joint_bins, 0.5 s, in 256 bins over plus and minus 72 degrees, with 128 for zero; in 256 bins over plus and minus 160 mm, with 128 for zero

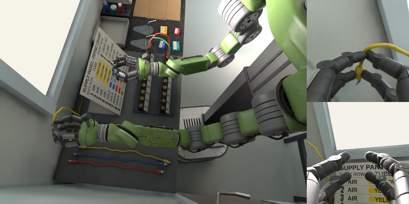R joints -21 -38 43 106 113 30 -38, 559 -114 1095, 99 -2 10, -1 -100 -10, 22, tips 19 -19 147, 18 19 147, -18 19 147, -18 -19 147. L joints -1 15 15 95 23 -43 67, 759 152 1144, 99 -14 -3, -14 -90 -42, 0, tips 19 17 146, 18 4 142, -18 -9 144, -18 12 146. Torso joints 709. Base. Camera 460 336 1776, -6 -38 -92, -100 9 3

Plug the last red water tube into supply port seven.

128 128 128 128 128 128 128 45 128 128 128 128 128 128 128 128 128 128 128 128 128 128 128 128 128 128 128 0 128 128 128 128 128 128 128 128 128 128 128 128 128 128 128 128
